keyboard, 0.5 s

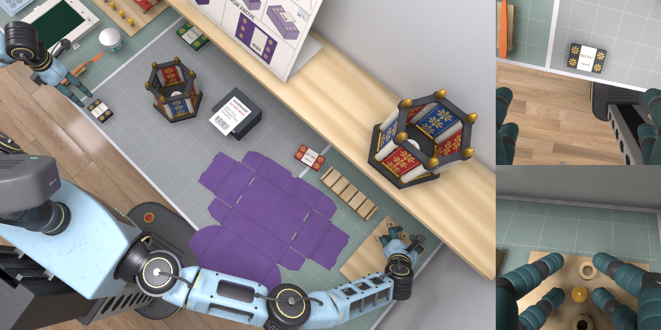R 452 1109 98, 40 74 53, 80 0 -60, 25, tips 19 -20 131, 19 20 131, -19 21 131, -19 -21 131. L -519 964 511, 0 100 0, 85 0 -53, 112, tips 19 66 131, 19 -66 131, -19 -66 131, -19 66 131. Base. Camera 1154, 0 96 28, 100 0 0

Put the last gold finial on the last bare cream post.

R> f4 x1
